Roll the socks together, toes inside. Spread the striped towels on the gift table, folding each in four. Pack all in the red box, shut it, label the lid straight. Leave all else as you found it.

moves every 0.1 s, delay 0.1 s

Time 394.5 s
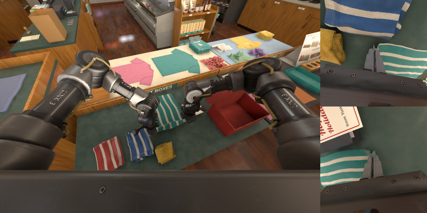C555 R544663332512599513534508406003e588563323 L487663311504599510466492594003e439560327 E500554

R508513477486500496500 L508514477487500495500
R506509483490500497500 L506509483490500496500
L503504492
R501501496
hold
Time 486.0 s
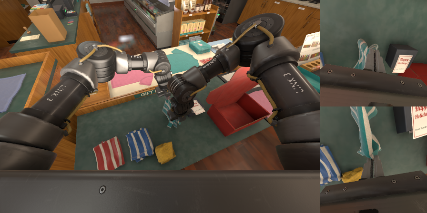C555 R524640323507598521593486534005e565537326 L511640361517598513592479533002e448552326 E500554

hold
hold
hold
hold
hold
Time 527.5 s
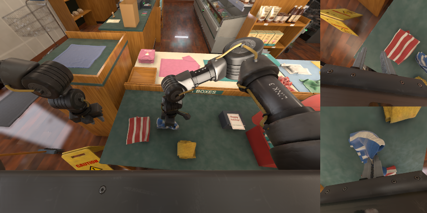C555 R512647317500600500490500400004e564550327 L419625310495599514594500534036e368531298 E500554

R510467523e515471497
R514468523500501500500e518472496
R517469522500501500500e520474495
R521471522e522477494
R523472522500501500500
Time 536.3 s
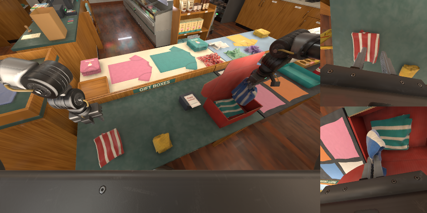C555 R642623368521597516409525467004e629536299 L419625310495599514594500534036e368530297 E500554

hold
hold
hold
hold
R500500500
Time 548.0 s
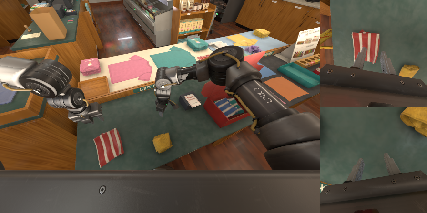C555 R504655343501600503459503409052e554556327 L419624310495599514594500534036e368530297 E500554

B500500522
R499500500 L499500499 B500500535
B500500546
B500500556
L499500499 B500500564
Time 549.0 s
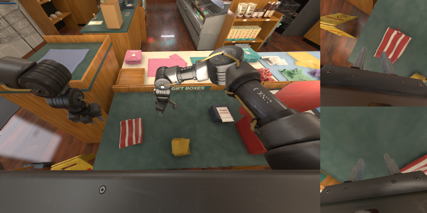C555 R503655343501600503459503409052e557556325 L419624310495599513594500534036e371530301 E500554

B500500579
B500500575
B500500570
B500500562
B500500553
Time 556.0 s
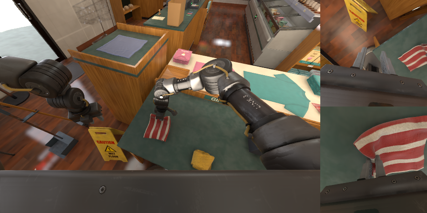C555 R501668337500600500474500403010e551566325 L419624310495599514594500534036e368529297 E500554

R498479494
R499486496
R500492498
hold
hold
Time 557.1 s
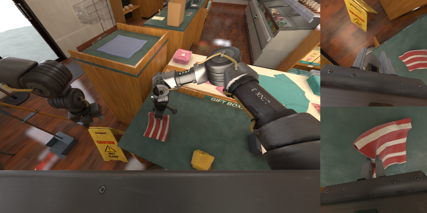C555 R500655331500600500474500403010e553556326 L419624310495599513594500534036e369530297 E500554

R503467486
R506469491
R510471495499501500500
R514472498e515474499
R516473500500501500500e515466497
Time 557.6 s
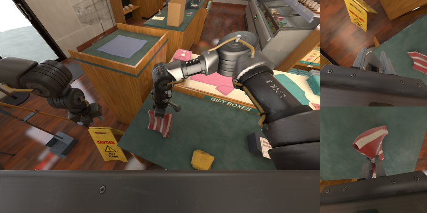C555 R501640326500600500474500403010e557545327 L419624310495599514594500534036e368530297 E500554

R521474502500502500500e516466495
R524475503
R528475506
R531476509500501500500
R536478513
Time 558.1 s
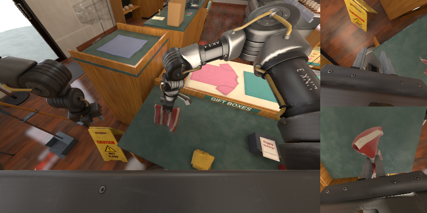C555 R512626327499600500472500404010e568531325 L419624310495599514594500534036e369530297 E500554

R537480515500502499500
R532484514
R524489511
R513494506
hold
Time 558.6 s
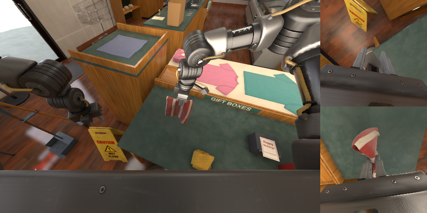C555 R527617333500600500470500405010e583525321 L419624310495599514594500534036e368530297 E500554

hold
hold
R500500500
hold
hold
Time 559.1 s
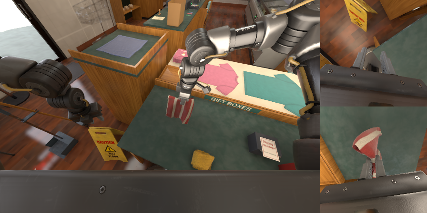C555 R529616334500600500470500405010e584524321 L419624310495599514594500534036e368530297 E500554

hold
hold
hold
hold
hold
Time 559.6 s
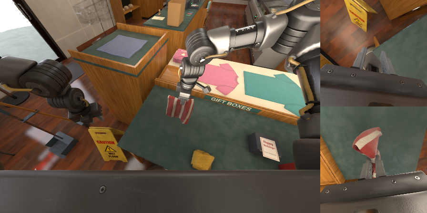C555 R529616334500600500470500405010e584524321 L419624310495599514594500534036e368530297 E500554

hold
hold
hold
B500500499
B500500492
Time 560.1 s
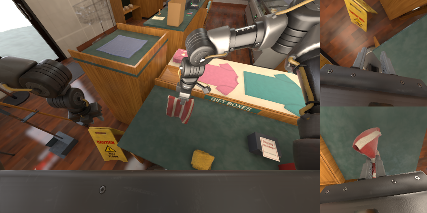C555 R529616334500600500470500405010e584524321 L419624310495599514594500534036e368530297 E500554

B500500480
B500500466
R503500500 L502499501 B500500455
L503499501 B500500445
B500500437
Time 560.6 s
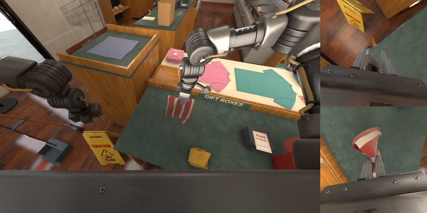C555 R529616334501600500470501405010e584524321 L419624310495599514594500534036e369530297 E500554

B500500429
R501500499 B500500424
B500500420
L501500500 B500500417
B500500419
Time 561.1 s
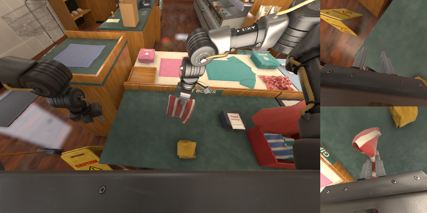C555 R530616333500600500470500405010e585524321 L420624310495599513594500534036e369529297 E500554

B500500420
R500499500500501500500 B500500424
B500500430
B500500439
R499500499 B500500449
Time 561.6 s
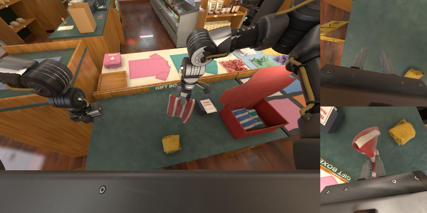C555 R529616334500600500469500405010e585524321 L420624310495599513594500534036e369529298 E500554

L499500499 B500500459
R498500499500499500500 L498500499 B500500470
B500500483
R498499500 L498500499
hold
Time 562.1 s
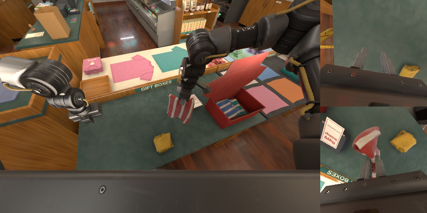C555 R529616333500600500470500405010e584524321 L419624310495599513594500534036e368530297 E500554

R499500500500500500496
R500500500
hold
hold
hold
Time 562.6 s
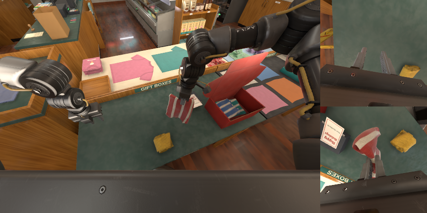C555 R529616334500600500469500405009e584524321 L419624310495599514594500534036e368530297 E500554

hold
hold
hold
hold
hold
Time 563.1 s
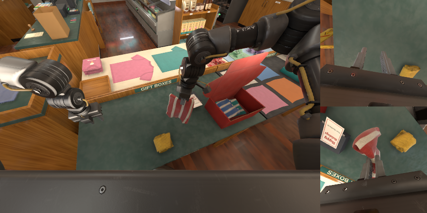C555 R529616334500600500469500405009e585524321 L419624310495599514594500534036e369530297 E500554

hold
hold
hold
hold
hold
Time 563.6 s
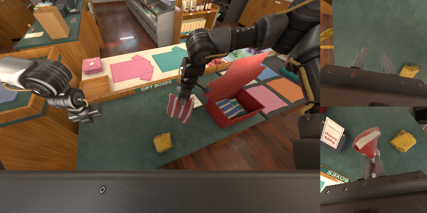C555 R529616334500600500469500405009e584524321 L419624310495599514594500534036e368530297 E500554

hold
hold
hold
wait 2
R508496499500503500500
R518492499500506500500
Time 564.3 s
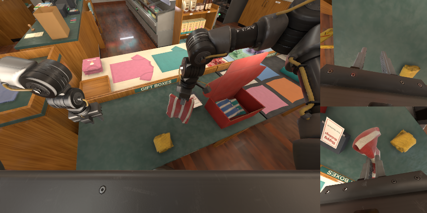C555 R529616334500600500469500405009e584524321 L419624310495599514594500534036e368530297 E500554

R529488499500510500500e525485488
R536486499500512500500e529480484
R540485499500514500500e533484482
R540486500500514500500e534491482
R540488501499514500500e533494482
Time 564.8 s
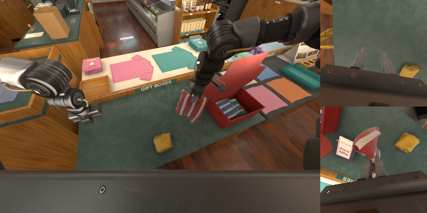C555 R543611333500600501454500411009e597518315 L419624310495599514594500534036e368530297 E500554

R540488503499514500500
R539490505500514499497
R539492506500514499500
R540493507501513499500
R540494508502511499500e522494481
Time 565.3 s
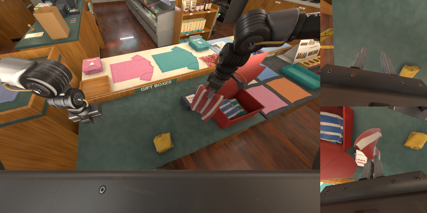C555 R562605335500600500434500425005e613517306 L419624310495599514594500534036e368530297 E500554

R541495509503511498500e518489480
R540495509503511498500e516492482
R541495510503511498500e518499483
R541496511503511498500e518502485
R541497512503510498500
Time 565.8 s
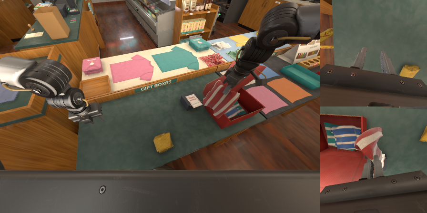C555 R585602340503600504420505441005e623514297 L419624310495599514594500534036e368529297 E500554

R541498513503510498500
R542500514503511498500
R543502516503511497500
R543505519503511497500
R541508520504510497500
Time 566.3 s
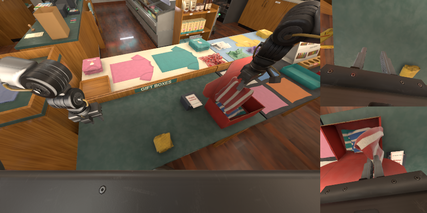C555 R605603347507599508411510456005e630518291 L419624310495599514594500534036e368530297 E500554

R531513517504509498500
R519518513503507498500
R508527510502504499500
R503534508502501500500
R500534506
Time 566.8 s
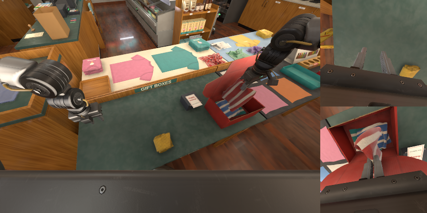C555 R616610354511599511406514468005e631524293 L419624310495599514594500534036e368530297 E500554

R500527504
R500515501501500500500
hold
R499500499
hold
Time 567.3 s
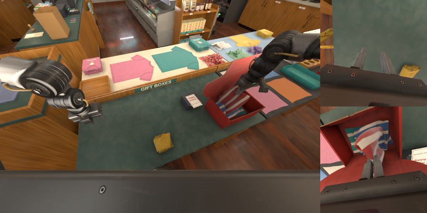C555 R617621356511599513406514468005e632530295 L419624310495599514594500534036e368530297 E500554

hold
hold
hold
hold
hold
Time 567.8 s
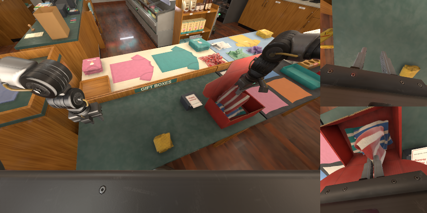C555 R617621356511599513406514468005e632530295 L419624310495599514594500534036e368530297 E500554

hold
hold
hold
hold
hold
